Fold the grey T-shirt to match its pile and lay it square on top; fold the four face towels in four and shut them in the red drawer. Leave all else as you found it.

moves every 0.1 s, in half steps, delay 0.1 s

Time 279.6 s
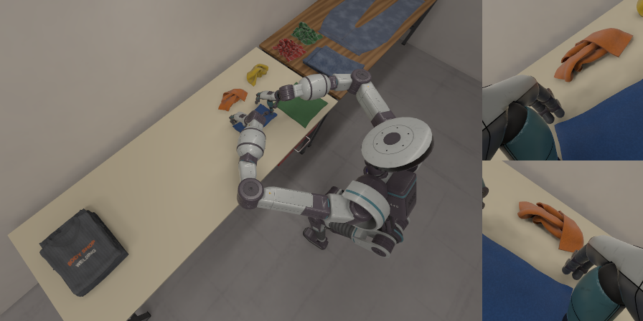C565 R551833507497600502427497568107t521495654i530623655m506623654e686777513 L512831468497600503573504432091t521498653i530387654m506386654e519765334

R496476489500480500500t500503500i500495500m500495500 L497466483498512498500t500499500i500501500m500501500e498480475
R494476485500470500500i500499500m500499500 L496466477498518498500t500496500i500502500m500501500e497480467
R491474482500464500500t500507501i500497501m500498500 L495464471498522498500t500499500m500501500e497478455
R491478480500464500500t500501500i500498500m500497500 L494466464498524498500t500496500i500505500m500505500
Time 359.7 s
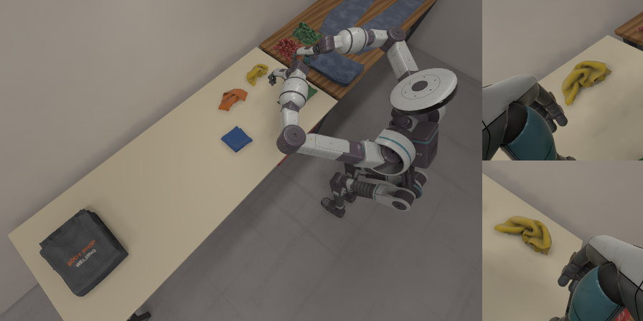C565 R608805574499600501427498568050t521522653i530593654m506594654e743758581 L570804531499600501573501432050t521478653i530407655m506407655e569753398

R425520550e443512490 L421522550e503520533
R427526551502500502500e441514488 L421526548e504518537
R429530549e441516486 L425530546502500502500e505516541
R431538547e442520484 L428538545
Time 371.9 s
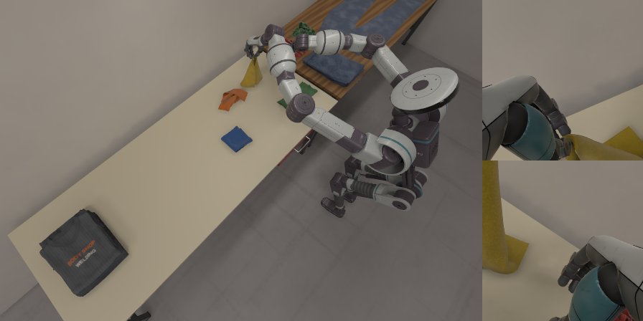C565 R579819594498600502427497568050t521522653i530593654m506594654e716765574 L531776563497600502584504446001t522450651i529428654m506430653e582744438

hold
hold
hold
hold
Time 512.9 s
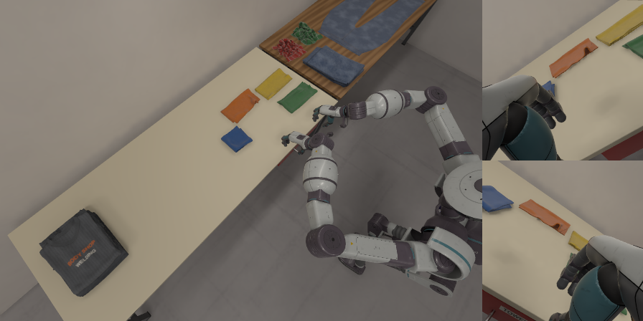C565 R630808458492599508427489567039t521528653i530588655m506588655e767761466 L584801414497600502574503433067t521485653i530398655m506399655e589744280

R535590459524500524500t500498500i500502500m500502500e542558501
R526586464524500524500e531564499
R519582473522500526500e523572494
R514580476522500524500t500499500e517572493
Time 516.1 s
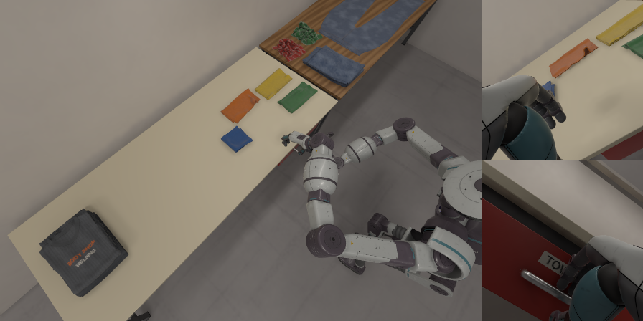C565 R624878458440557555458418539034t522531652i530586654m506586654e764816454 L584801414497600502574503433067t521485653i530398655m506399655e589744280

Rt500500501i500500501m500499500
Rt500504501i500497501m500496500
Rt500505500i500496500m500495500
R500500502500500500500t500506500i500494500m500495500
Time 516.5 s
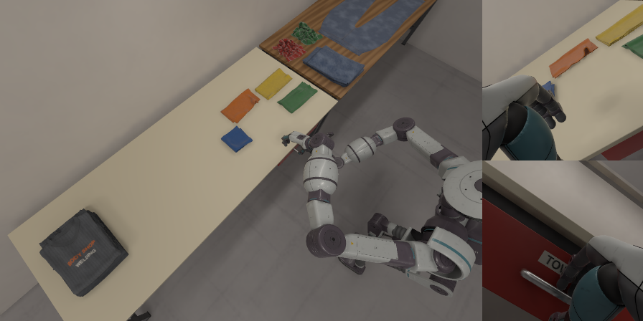C565 R624878458440557555458418539034t521530654i530585655m506584654e764816454 L585801414497600502574503433067t521485653i530398655m506399655e589744280

R500500500t500505500i500494500m500495500
Rt500505500i500495500m500495500
Rt500505500i500494500m500495500
Rt500505500i500494500m500495500
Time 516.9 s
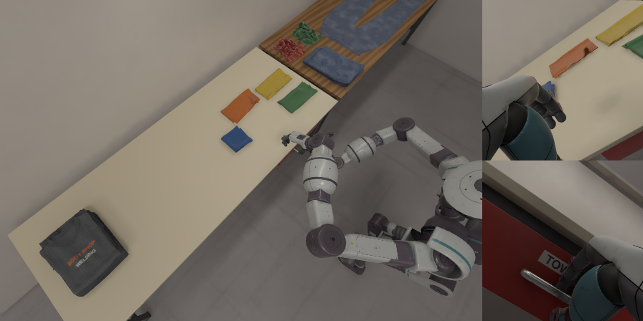C565 R624878458440557555458418539021t521536653i530579655m506577655e764816454 L585801415497600502574503433067t521485653i530398655m506399655e589744280

Rt500505500i500494500m500495500
Rt500505500i500494500m500495500
Rt500505500i500494500m500495500
Rt500505500i500494500m500495500
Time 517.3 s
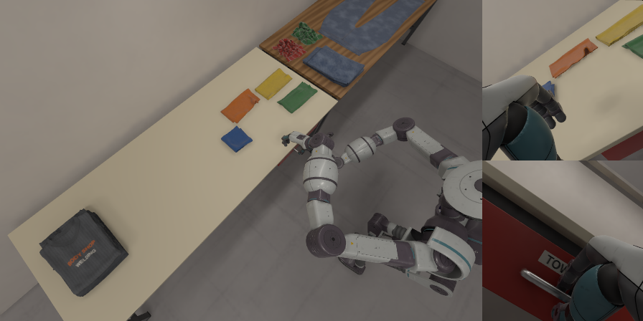C565 R624878458440557555458418539008t522542654i530571655m506571655e764816454 L584801415497600502574503433067t521485653i530398655m506399655e589744280

Rt500505500i500494500m500495500
Rt500505500m500495500
Rt500505500i500497499m500497500
Rt501512496i499490496m500497498
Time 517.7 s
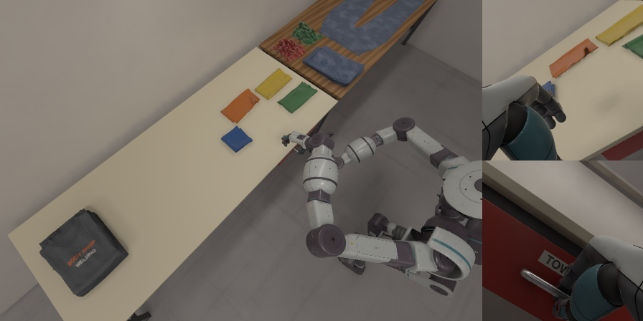C565 R624878458440557555458418539000t522547654i530566656m506565655e764816454 L584801415497600502574503433067t521485653i530398655m506399655e589744280

Rt503524490i499482492m500494496
Rt504533483i499476488m501491494
Rt504531485i499477489m501493496
R503496496t504531485i498477489
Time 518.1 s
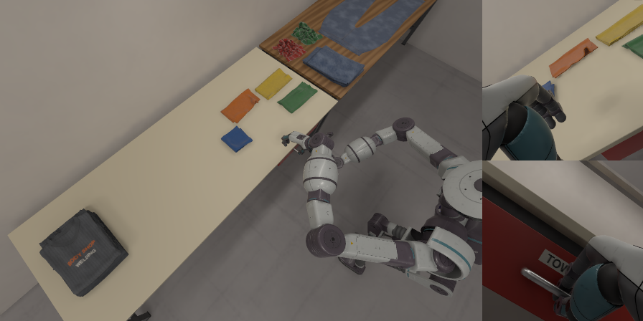C565 R624879458440557555458418539000t521551652i529563654m506560652e764816454 L584801415497600502574503433067t521485653i530398655m506399655e589744280

R512496488m500494498
R522496479m500494497
R529496472
R529496472e516498503
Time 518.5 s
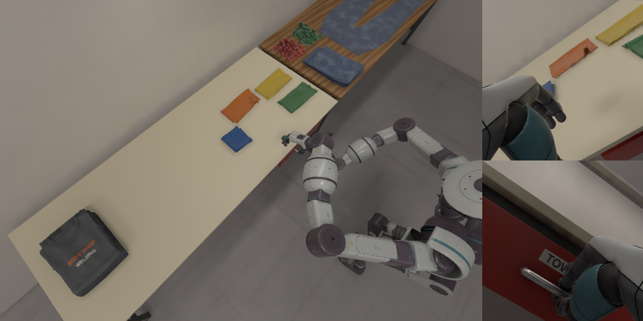C565 R626879456440557555458418539000t522551652i531563654m506560652e765817454 L584801415497600502574503433067t521485653i530398655m506399655e589744280

R529496472
R527496472
R529496472
R529496472
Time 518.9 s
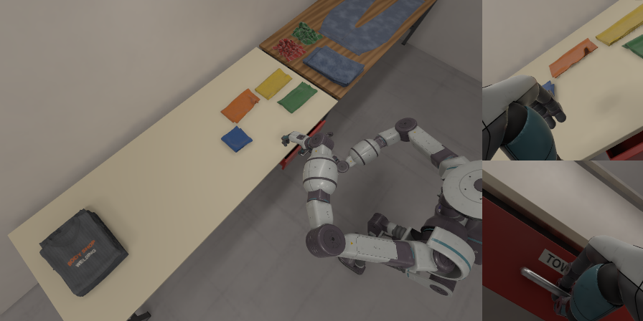C565 R632879451440557555458418539000t522551652i532563654m506559652e769817454 L584801415497600502574503433067t521485653i530398655m506399655e589744280

R529496472e514500500
R529496472m501494497e512498502
R529498472t504530486e514500500
R529498472e516502499
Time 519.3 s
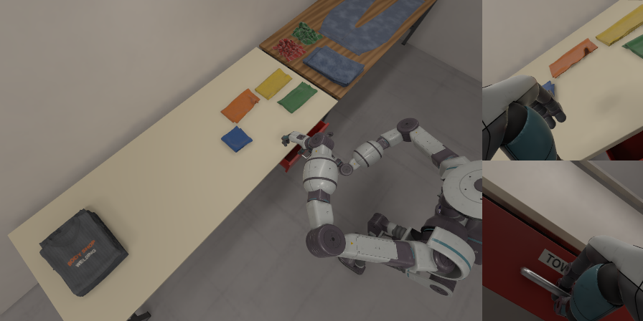C565 R637878446439557555458418539000t522551652i532563654m507559652e772818454 L584801415497600502574503433067t521485653i530398655m506399655e589744280

R529498472m500494496e514502498
R529498472
R529498472
R527498474
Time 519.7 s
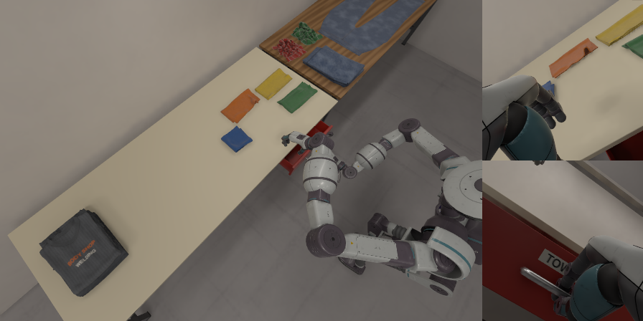C565 R643878440439557555458418539000t522551652i532563654m507559651e775818454 L584801415497600502574503433067t521485653i530398655m506399655e589744280

R517498483
hold
hold
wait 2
R512498490 L507498493t500499500i500501500m500501500
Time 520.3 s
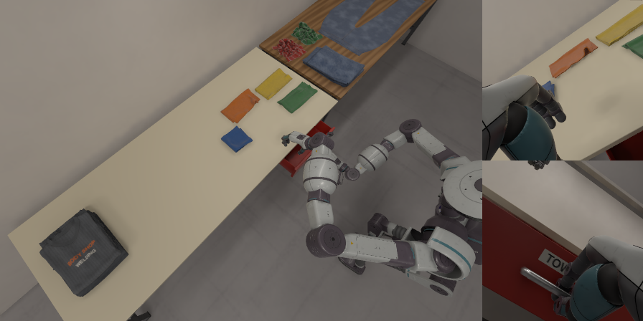C565 R646878438439557555458418539000t522551652i532563654m506559651e778819454 L584801415497600502574503433067t521485653i530398655m506399655e589744280

R522498479e508500501 L514498486t500495500i500503500m500502500
R529498472e510500500 L521496481t500499500i500501500m500501500
R529498472e510502500 L522496479t500497500i500502500m500502500
R529498474e512502498 L519496481498500498500t501488498i500508499m500505499
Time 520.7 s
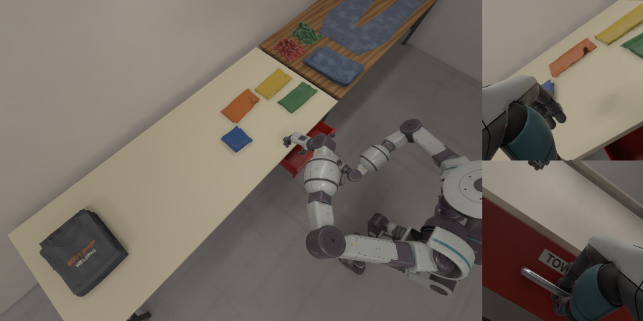C565 R649878435439557555458418539000t522551652i532563654m506559651e779819454 L587801412497600502574503433062t521483653i530400655m506400655e589744278

R529498474m500493495 L519498483t500498500i500503500m500503500
R529498474 L519496483t500496500i500503500m500502500
R529500474 L519498481t499503500
R529498474 L519496481t500502500m500501500
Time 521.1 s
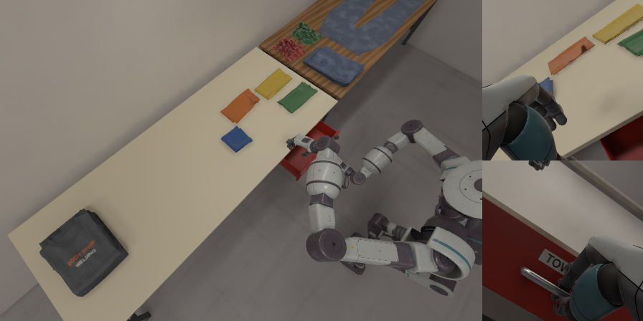C565 R654878430439557555458418539000t522551652i532563654m505559651e782820453 L591800409498600501574502433054t522478653i530404655m506403654e589743276

R529500474e509504497 L519498481t500501500i500501500m500501500
R529500474e508502499 L519498483498500498500t500498500i500502500
R529500474e509504497 L519498483t500492499i500505499m500502499
R529500474 L519496483t500499500i500501500m500503500
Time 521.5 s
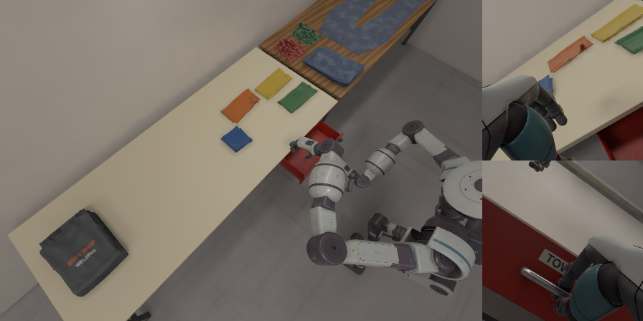C565 R659878425439557555458418539000t522551652i532563654m505559651e784821453 L595800405499600501574502433053t522478653i530406655m506404654e589743273

R529500474 L521498481t500494500i500504500
R528500476 L521498481t500502501i500500501m500500501e502490488
R529500474 L519498483498502498500t500500501i500502500m500502500
R528500476 L519496483t500497500i500503500
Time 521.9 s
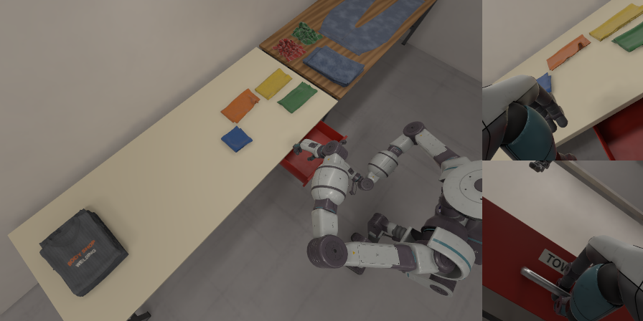C565 R665878420439557555458418539000t522551652i532563654m505559651e787823452 L599800401499600501574501433045t522473653i530410655m506407654e589742270

R526500476e507504497 L517496485t501490498i500507499m500504499
R519500485i497477489m502492495 L512498490t500501500i500499500m500502500
Li500497500
Lt499506501
